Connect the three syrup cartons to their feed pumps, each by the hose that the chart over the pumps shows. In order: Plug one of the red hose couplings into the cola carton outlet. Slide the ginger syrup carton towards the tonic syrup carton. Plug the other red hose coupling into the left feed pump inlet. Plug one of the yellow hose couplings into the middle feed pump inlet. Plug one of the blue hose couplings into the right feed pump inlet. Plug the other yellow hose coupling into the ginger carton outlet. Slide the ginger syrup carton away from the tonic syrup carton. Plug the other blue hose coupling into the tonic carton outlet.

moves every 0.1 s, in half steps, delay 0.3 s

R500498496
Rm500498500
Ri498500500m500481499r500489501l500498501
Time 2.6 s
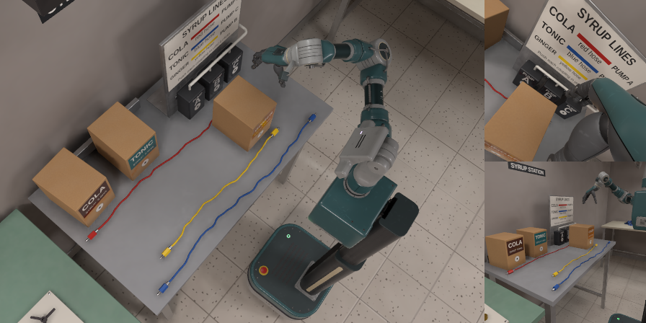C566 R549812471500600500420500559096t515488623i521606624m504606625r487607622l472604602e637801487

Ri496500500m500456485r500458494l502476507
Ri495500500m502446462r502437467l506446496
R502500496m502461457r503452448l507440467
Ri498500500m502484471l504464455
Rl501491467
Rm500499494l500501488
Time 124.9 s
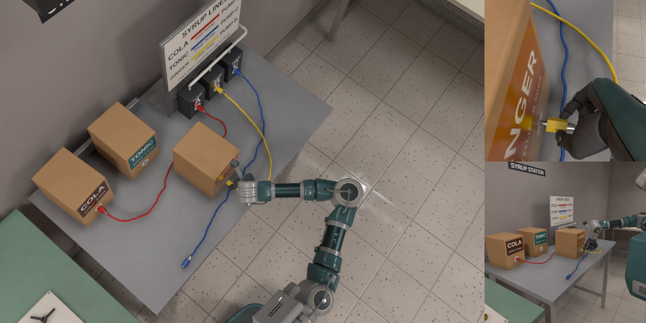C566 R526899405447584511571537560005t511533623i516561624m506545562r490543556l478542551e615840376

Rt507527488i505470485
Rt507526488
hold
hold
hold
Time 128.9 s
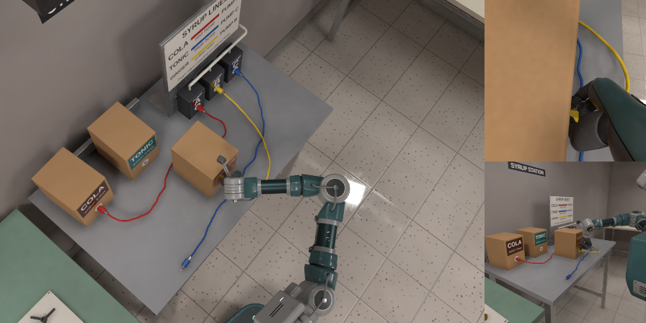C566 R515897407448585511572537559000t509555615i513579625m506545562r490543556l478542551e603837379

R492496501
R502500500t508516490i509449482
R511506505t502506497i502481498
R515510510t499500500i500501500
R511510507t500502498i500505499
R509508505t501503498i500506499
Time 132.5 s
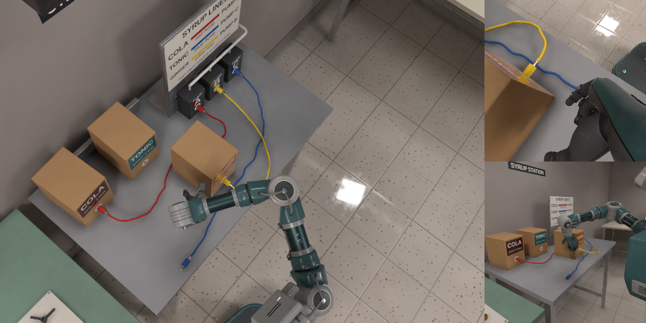C566 R490885388477568570579555472051t515501624i515592625m506543574r490540566l479539560e557825372

R468524556508532503500
R473518547508526501500
R482514534506520501500
R492506515504510502500
R498500502
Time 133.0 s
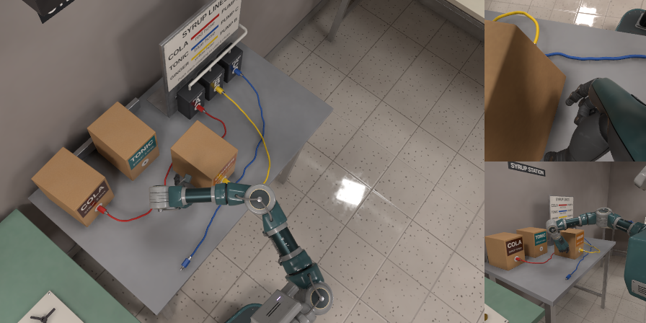C566 R482892402497563578567559455051t515501624i515592625m506543574r490540566l479539560e544833369

hold
hold
R503502506
R508504515
R517506526
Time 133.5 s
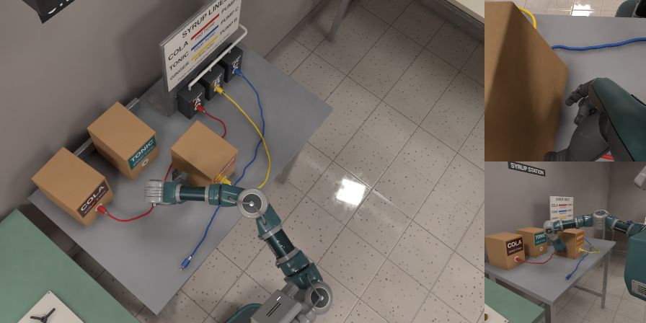C566 R480893406502561579563560452051t515501624i515592625m506543574r490540566l479539560e539836366

R526504533
R535502540
R544500552
R556504566t505500501i504499501
R565504579504504498500t508500501i506497501
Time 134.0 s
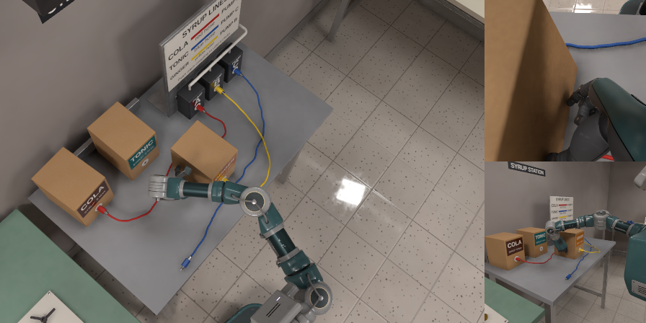C566 R483894411500562579564561452051t511502624i511593625m506543574r490540566l479539560e542837369

R572506587t510499502i506495502
R564504573t513500502i507496502
R555502560t513502501i507497502
R551500557t510503501i504495501
R553500561t506518501i503480500m500500498r500500498l500501498
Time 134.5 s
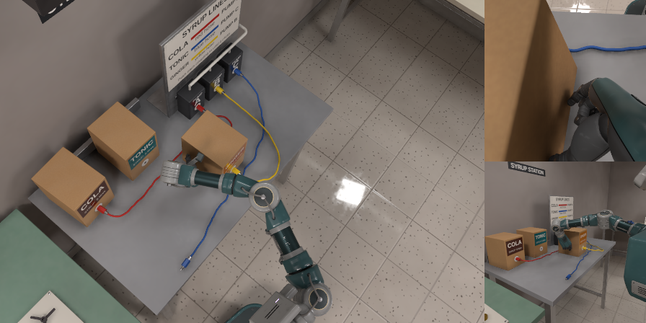C566 R495895425502563578562560450053t509499624i513592625m506543574r490540566l479539560e551837373

R560502566504504498500t507535498i505463496m500500497r500500497l501500497
R562502568t507543495i507455493m500500497r500500497l501500497
R560496568t506528494i506466495m500500497r500500497l501501497
R555494564t503501499i503488498m500500497r500500497l501500497
R553494559t500482504i501508502m500500497r500500497l500500498
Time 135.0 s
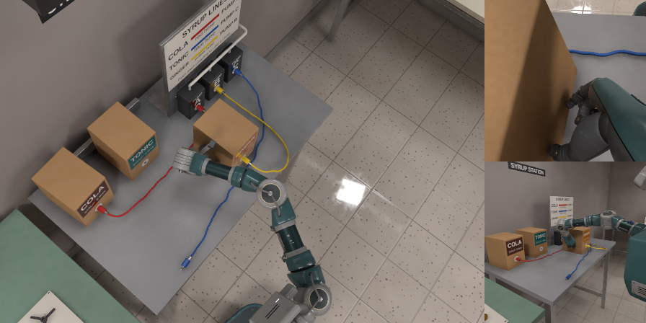C566 R505895437503563577562560449014t513529623i514574625m506543571r490540563l479539557e557839376

R546492549506502497500t499477505i500515503m500500497r500500497l500500498
R539496540t500480503i500516503m500500497r500501497l500500498
R529500527t502485501i501516502m500500497l500501498
R522504518t503489500i501516501m500501498
Rt503491500i501516501m500501500r499501500l500501500
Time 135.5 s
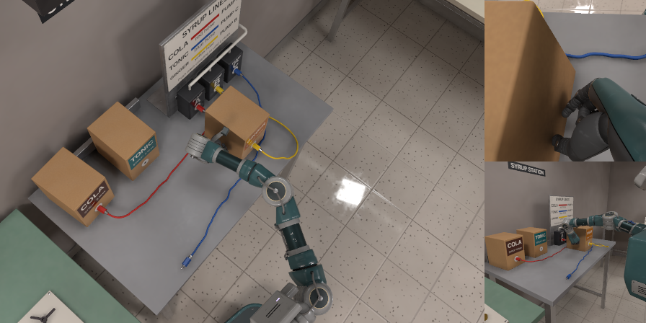C566 R513894448503562578562560450019t513522625i514569625m506543566r490540559l479540554e560840377

Rt503493500i501516501m500500503r499501502l500500502
Rt503494500m500500504r500500503
R524504515t503495500i502512500m500500504r500500503l501499503
R528504519m500500503r500499503
R533504525t504496500i502512500m500500503l500499502
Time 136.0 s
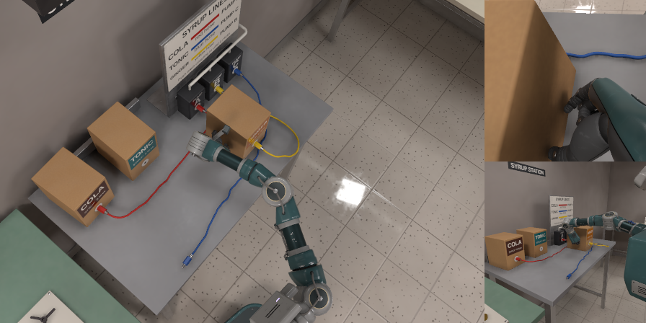C566 R514894450503562579562560450037t512509625i513578626m506544566r490541559l478541553e560840378

R535504526r500500502l500500502
Rt504497500m500500502
R530504521
Rr500500501
hold
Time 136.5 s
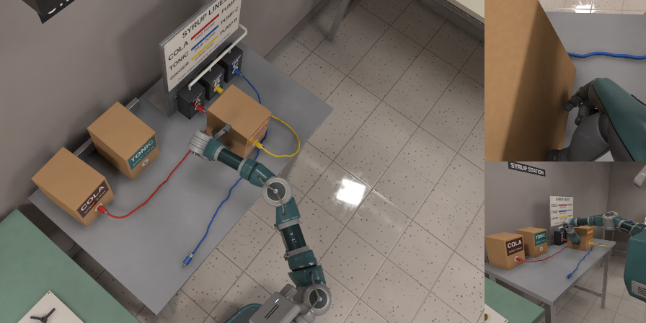C566 R514894450502562578562561450043t510505624i513582626m506544571r490541563l478539557e560840378

hold
Rl500500501
Rm500500501
R517500510t506499501i503506500
R508490497t506497501i503507500r500499501
R496480478502496496500t506504500i503497500m500500502r500499502l501499501
R483474456500484496500t506509500i503490500
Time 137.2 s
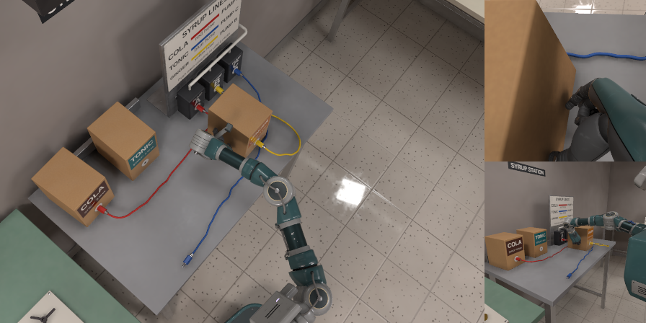C566 R516894451503562578562561450045t509504624i512585626m506544572r490541564l478540558e561840378

R476476442498474496500i501490500e524466499
R480486446497468494500t501510500i500494500
R487496455497464494500t500509500i500495500
R494500462495464494500t500498500i500499500
R496498462495464492500t501515497i502480496m500500498r500501499l500500499
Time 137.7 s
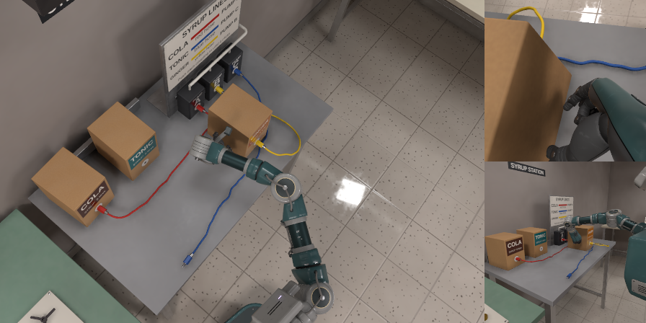C566 R514890444496562578568559456036t515511624i515580626m506544574r490540566l479539559e566834378

R494500460497464492500t500501500i500498500m500499500r500501500l500501500
R492500461497464494500t500507499i500494499m500499500
R494498460497464494500t500496501i499508501m500500501r500500501l500500501
R494498460499464492500
R494498460499464492500
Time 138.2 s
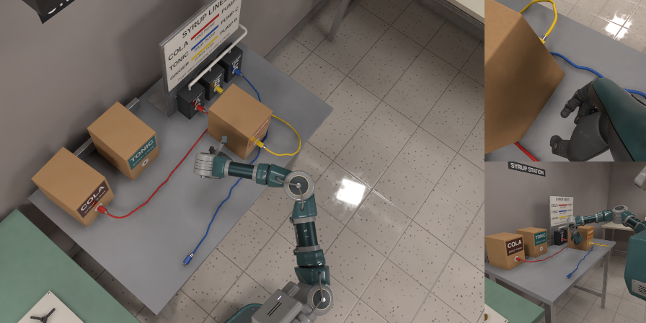C566 R510890432472566570583553484019t515522624i516569625m506543574r490541566l479539559e577829379

R494498462499464494500t500499500
R494498462499464494500
R494500460501464492500
R492498461501464494500
R492498461501464494500e522492496
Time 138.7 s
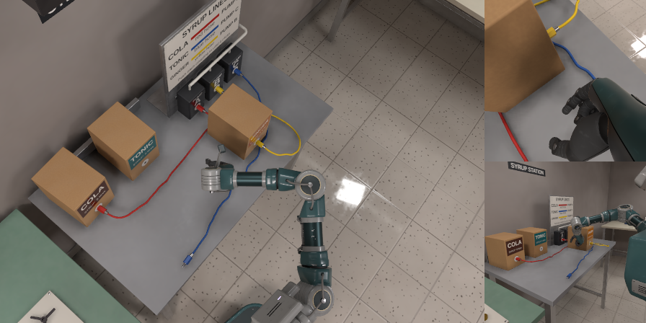C566 R508890422456568558587548510024t515520624i515574625m506543574r490540566l479539560e584828379

R492500463501464494500
R492500461501464494500
R494500460503464494500
R494500460503464494500
R492500463504464496500
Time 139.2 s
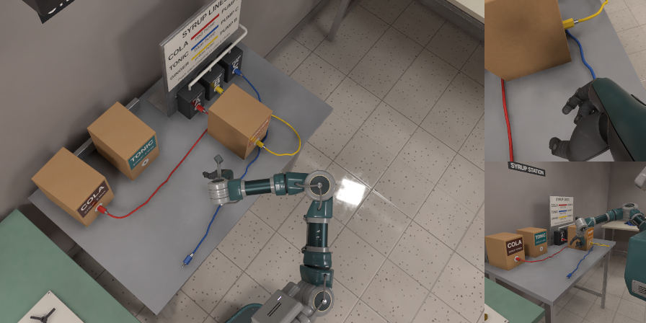C566 R505890412443571541581542540024t515520624i515574625m506543574r490540566l479539560e590826378

R492500463504464496500
R492500461504464496500
R492500467504472498500
R496500482502486498500
R499500494
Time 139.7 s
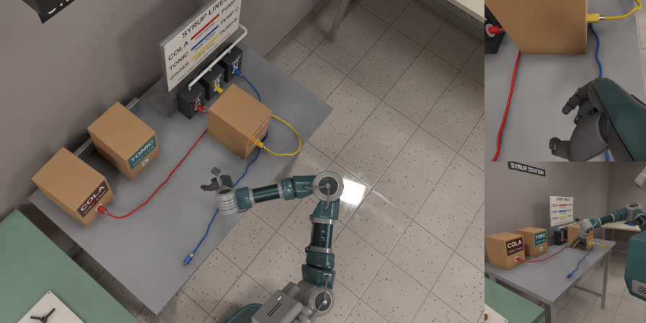C566 R503890401436573522565536567024t515520624i515574625m506543574r490540566l479539560e596826377

R500498498500500500500
hold
hold
R496500482502484500500e510496497
R492502467506470497500
R494502460506464497500
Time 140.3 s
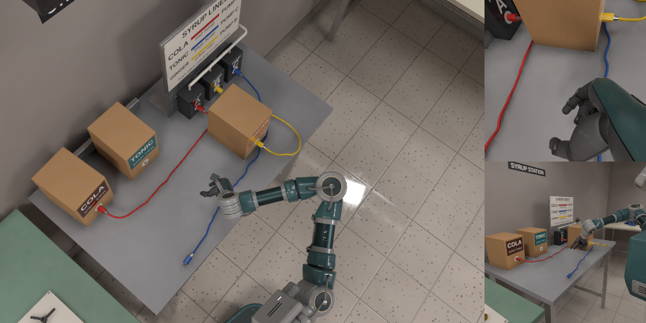C566 R502890397434574515556534575024t515520624i515574625m506543574r490540566l479539560e599827377

R494504460506464497500
R492504463506464497500
R492504461506464497500
R492504461506462499500
R492506463506462499500
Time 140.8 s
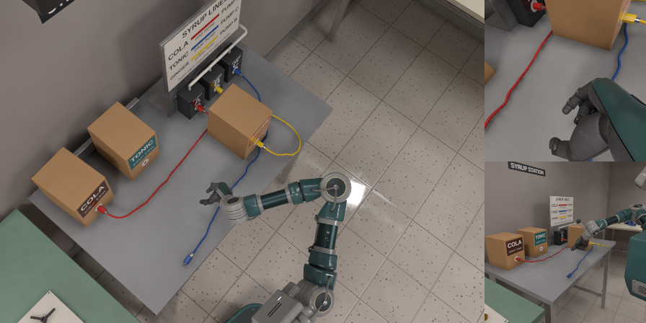C566 R501891388434575500533530590024t515520624i515574625m506543574r490540566l479539560e603827377

R492506463506464499500e518504498
R492506463506464501500e516504496
R492508461506464501500
R494510462504464502500
R494510462504464502500e516526502
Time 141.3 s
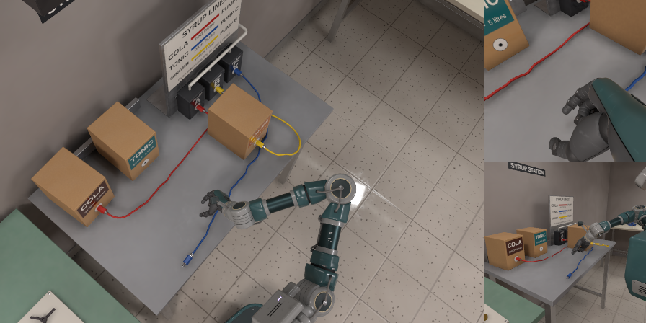C566 R499893379438576483504525597024t515520624i515574625m506543574r490540566l479539560e607829376

R492510463504464502500e515528504
R492512463504464502500
R492512463506464503500
R494512462504464504500
R494514462504464504500
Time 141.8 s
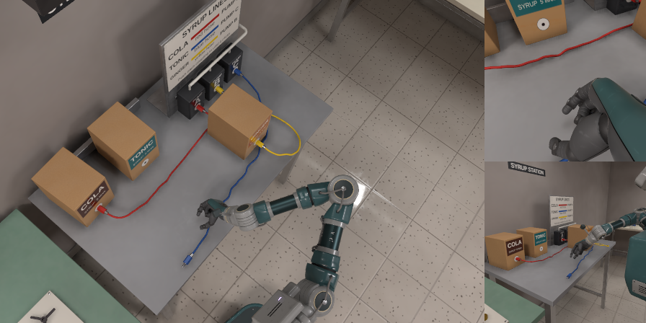C566 R497896368446577466470520593024t515520624i515574625m506543574r490540566l479539560e610833377

R494514464504464504500e498514502
R492516465502464504500e498514504
R492516465503464506500e494512505
R494518464503464506500e490514505
R495516470502470504500e489512505
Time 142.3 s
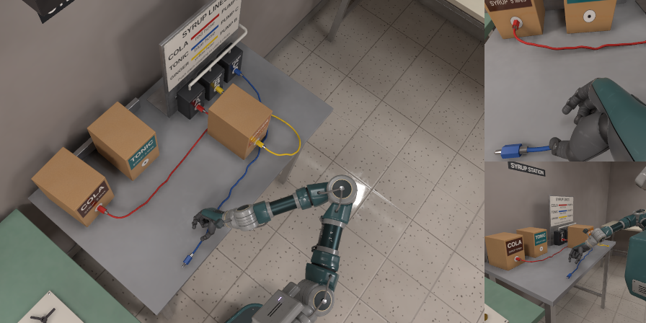C566 R496900358458577453440515578024t515520624i515574625m506543574r490540566l479539560e610836377

R496510478502478504500
R498504486500488502500
hold
hold
hold
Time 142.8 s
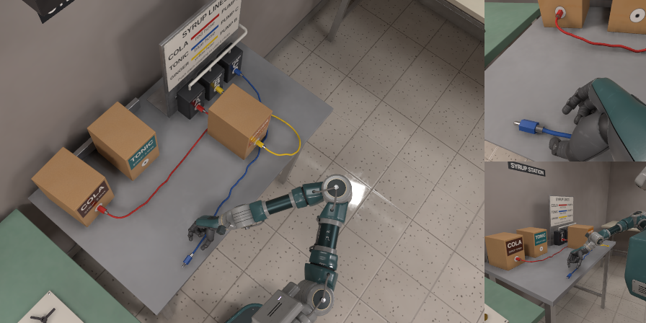C566 R495904350470577443418510557024t515520624i515574625m506543574r490540566l479539560e607838379

R483508474500502502500i500499500
R469516453498502502500t500509499i500492499m500500499r500500499l500500499
R468522451t500502500i500499500m500501500r500499500
R478524464t500506499i500495499m500500499r500500499
R487524475500502502500t501517496i502484496m500500498r500500498l501500498
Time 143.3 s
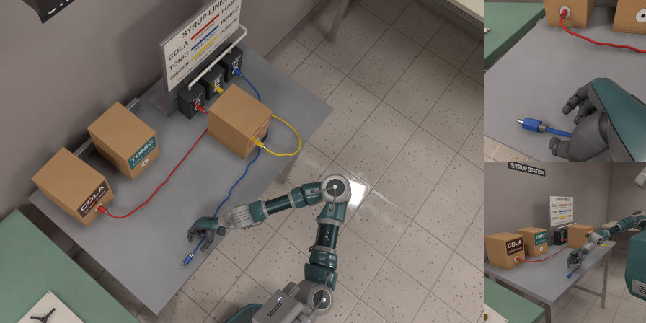C566 R494905348470576443418510557024t515520624i515574625m506543574r490540566l479539560e605839379

R494524487t500504500i500496500m500499500r500501500l501500500
R499514492t499493502i499506502m500500501r500500501l500500501
Rt498489502i498509502
R500508496t499493501i498510502
Rt500506500i499501502
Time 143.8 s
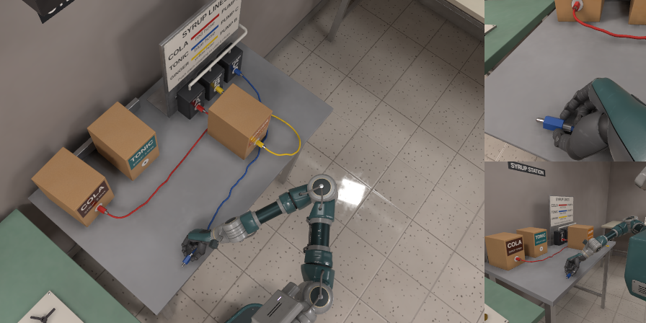C566 R488910340468575442419509557006t516532623i516562623m506543573r490540565l479539558e598847381

hold
Rt500508499i499500501
Rt500506500i500498501
Rt500508498i500496499
Rt502520493i502484494m500500498r500500498l501500498
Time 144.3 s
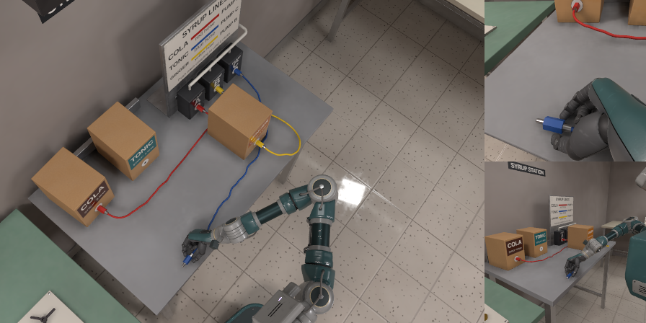C566 R488910340467575442419509558010t515528625i516562625m506543574r490540566l478539559e598848382

Rt504531486i505473486m500500497r500500497
Rt504532485i505470484m500500497r500500497l501500497
Rt505532485i506471485m500500497r500500497
Rm500500497r500500497l501500497
Rm500500497r500500497
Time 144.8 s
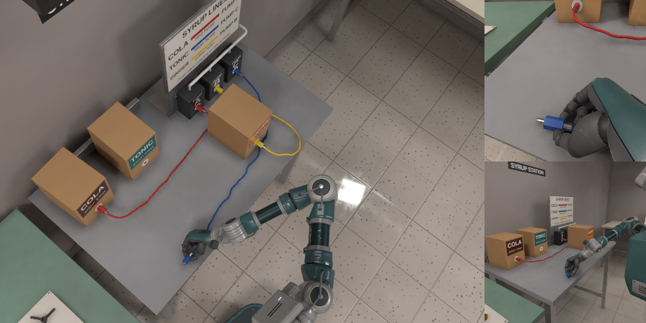C566 R488910340467575442419509557004t515532624i516559624m506544572r490540564l479539558e598848382

Rm500500497r500500497l500500498
Rm500500497r500501497l500500498
R502498496
R502482498m500500497l500501498
R497462510500506498500t504529488i505474488r499501498
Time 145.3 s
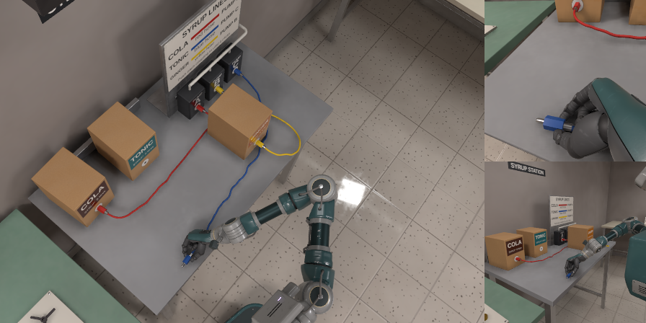C566 R488911339468575442419509557004t515532624i516559624m507544567r490540560l479539554e598848382

R489446531500518496500t503522492i503481492m500501497e508458495
R483444548497526494500t502514496i502488496l500501499
R480456559497532494500r500501499
R479468561497536494500r500502499l500501499
R478472559497538494500l500501500
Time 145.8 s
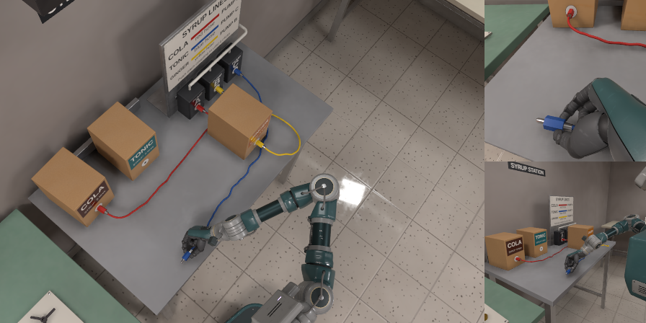C566 R487904343465575444423511562004t515532624i516559624m507544563r490541557l479540551e599843381

R478476557497538494500
R480480555495536494500e482484500
R480484553496536496500e474484499
R480486553496538496500
R479490551496538496500
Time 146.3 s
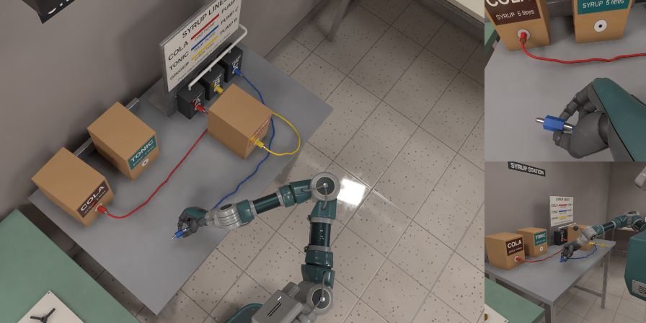C566 R480894362452576456451518585006t514531624i516559624m507545562r490543556l478542551e595837380

R481492548496536496500
R481496546496536496500
R479498549494538497500
R479500547494538499500
R479500547494536501500
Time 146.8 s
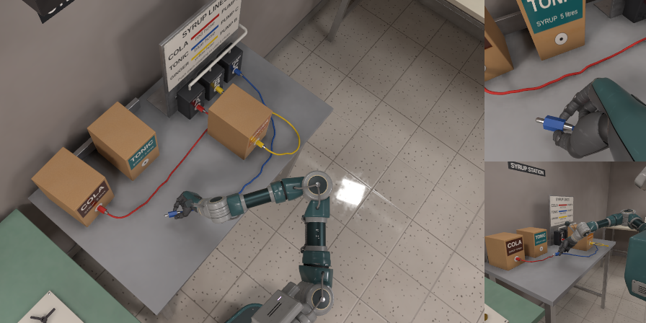C566 R475891376442576469480523595006t514531624i516559624m507545562r490543556l478542551e588835380

R479502547496536500500
R479506547496538498500e453498495
R477510545494538501500e451498493
R477512547494536503500e449506494
R477514549494536501500e451514493
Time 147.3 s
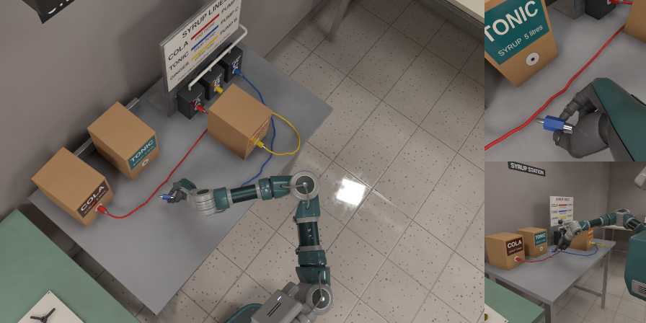C566 R469892390435575486514529595006t514531624i516559624m507545562r490543556l478542551e578835380

R477516549494538503500
R473520547496536502500t504517495i502486495
R471524549496534502500
R471522543496526502500
R473514531498514502500t503515495i502487495
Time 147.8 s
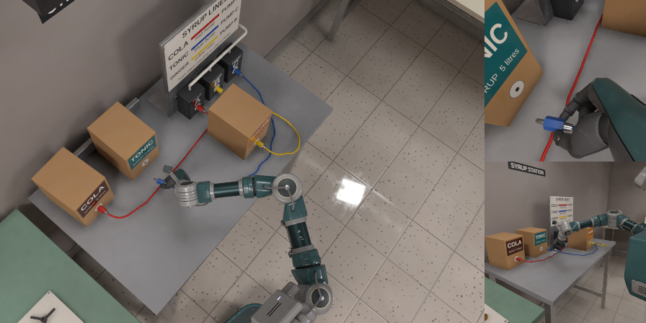C566 R461896406433574507548536580006t514531624i516560624m507545562r490543556l478542551e561838378

R482506516t504518494i503484494m500500501
R492502505t504517495i503485495
Rt503515496i502487496
R502498498502500500500t503515495
hold
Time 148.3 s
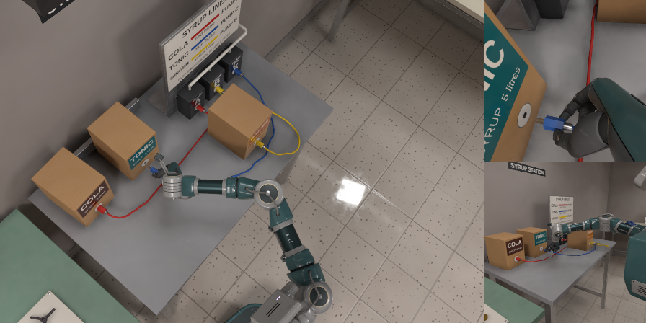C566 R455901416434574515559539571005t515532624i516560624m507545562r490543556l478542551e552842375

hold
R494494503500506500500
R489492505502510502500
R488494503502508502500
hold
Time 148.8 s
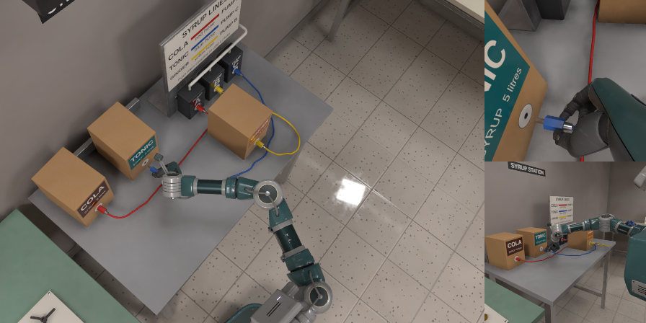C566 R455901416434573516559538571005t515532624i516560625m507545563r490543556l478542551e552842375

hold
R502498496
hold
hold
R502498496
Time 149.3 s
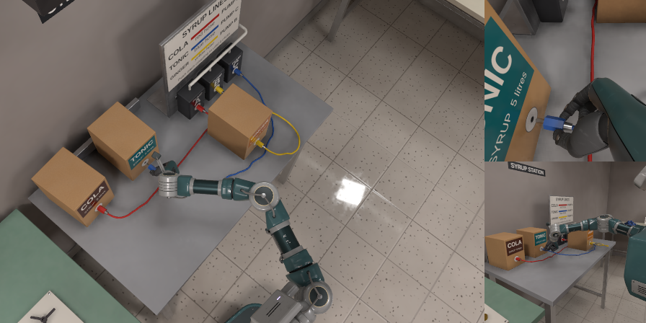C566 R453900417434573520563538568005t515532624i516560625m507545563r490543556l478542551e549843373

hold
R498498500
R492500503
R488500503t503513496i502485495
R489498505
R490498503
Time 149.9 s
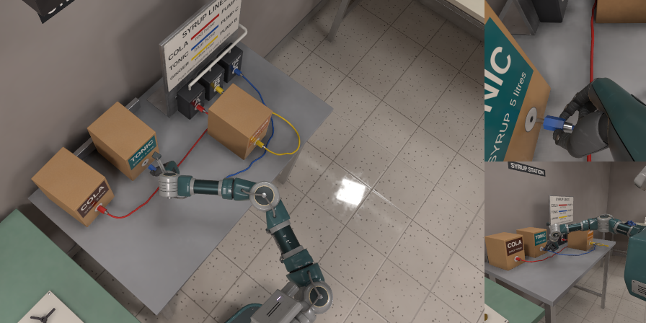C566 R453900417434573520563538568005t515532624i516560625m507545563r490543556l478542551e549843373

R490498503
R486496504500500500500
R482496504t504517494i503482493
Rt504520493i504479491
R494498499500500500500t504523492i505475489
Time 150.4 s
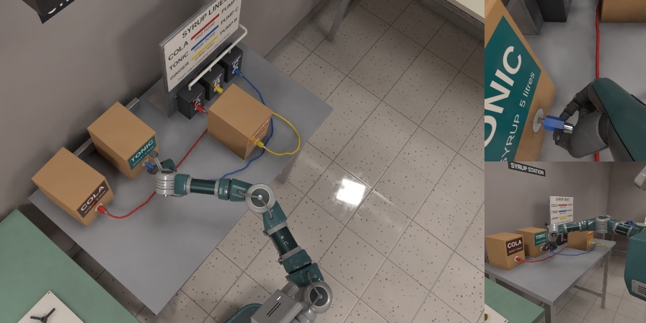C566 R450900419434573520563538568005t514532624i516560625m507545563r490543556l478542551e546844372

Rt504525490i505472487
R496498496500500500500t505529488i506470485
Rt506530486i507469483
hold
hold
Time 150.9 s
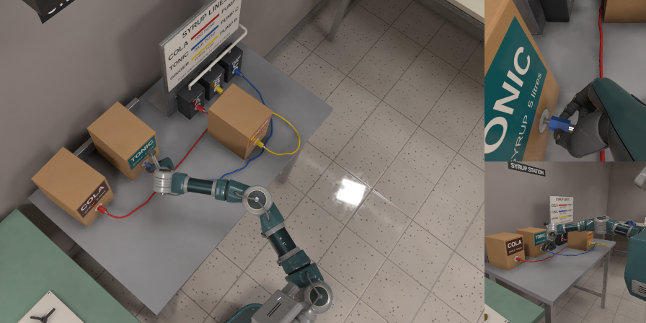C566 R449900420435573519563538568004t514533624i516560625m507545563r490543556l478542551e543845371

hold
hold
hold
hold
hold
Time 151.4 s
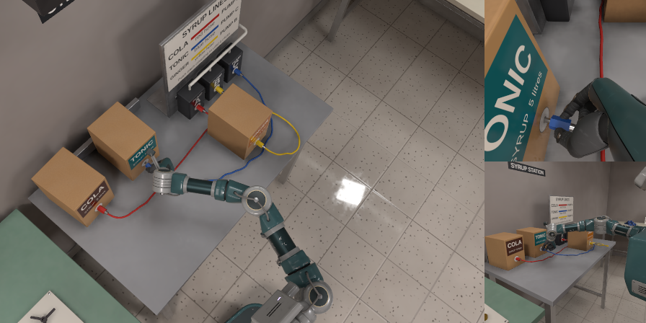C566 R448900420435573519563538568001t514535623i516558624m507545563r490543556l478542551e543845370

hold
hold
hold
R484492498
R472486497
R466488502t507528488i506472485
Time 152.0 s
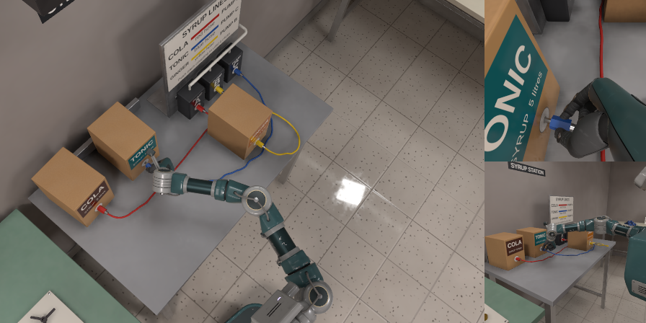C566 R448900420435573519563538568001t514535623i516558624m507545563r490543556l478542551e543845370

R466492504
R468492504t507524490i506469485
R472494501
R478496498t505525487
hold
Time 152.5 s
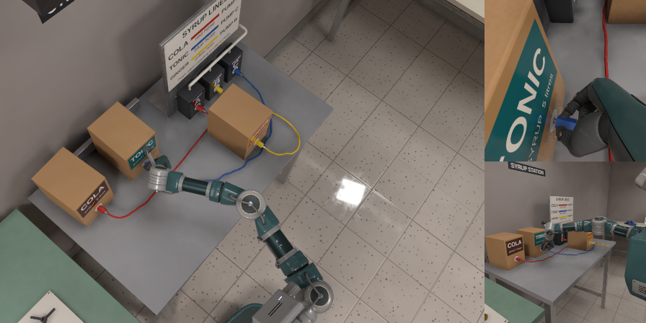C566 R445898422436574520564538567000t514538622i515562625m507545563r490543556l478542551e537846367

hold
hold
hold
hold
R489498493
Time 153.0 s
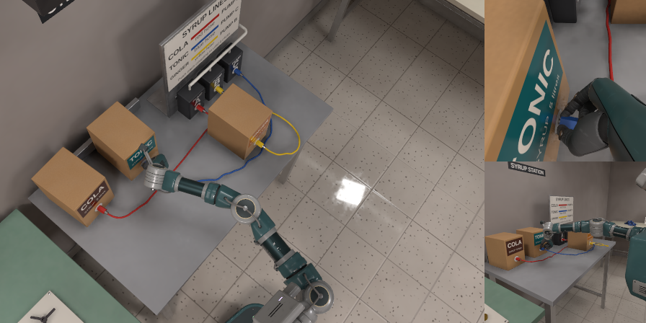C566 R443898423436574520564538567000t513540622i515564625m507545563r490543556l478542551e533847364

R493498493t504519492i505473489
R497500492t501507498i501490498
R501500492t500500499i500501500
R503500490t500499500
R505500489t500498500i500500499
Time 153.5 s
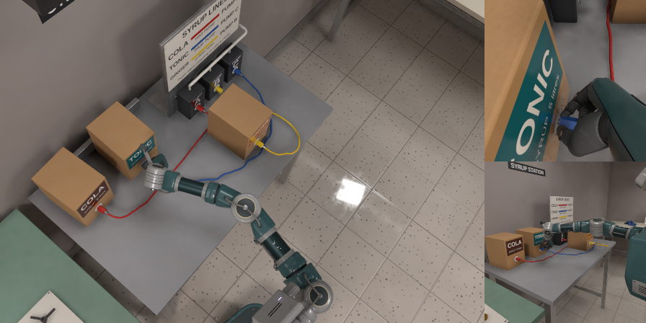C566 R443898423436574520564538567000t513539622i515564626m507545563r490543556l478542551e534847365

R512500483t500498500i500499499
R520498480t500492501i500502500m500500502r500499501l500499501
R515498486t501485502i501507499m500499505r500499502
R505498493t502486502i501508499m500500506r500498506l501498505
Ri500504499m500500506r500499504l501499503
